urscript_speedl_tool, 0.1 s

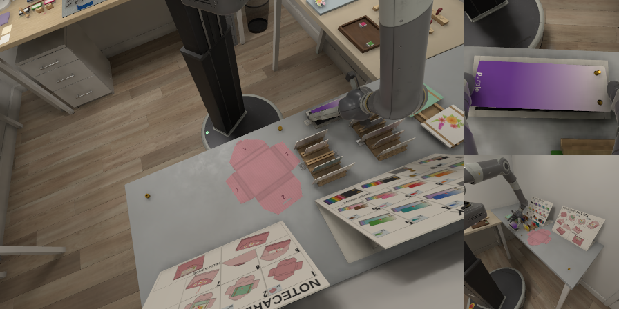R 277 678 473, -19 82 55, 94 -1 34, 152, tips 0 -89 176, 30 109 169, 0 88 178, -30 109 169. Base. Camera 1516, -14 90 41, 99 16 0

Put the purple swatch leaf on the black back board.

speedl(in_tool([0.000, 0.000, 0.000, 0.00, 0.00, 0.00]), a=5)
rq_move(21)
set_thumb([0.000, -0.033, -0.017])
set_index([0.000, 0.000, 0.000])
set_middle([0.000, 0.047, -0.013])
set_ring([0.000, 0.000, 0.000])
set_base([0.000, 0.000, 0.00])
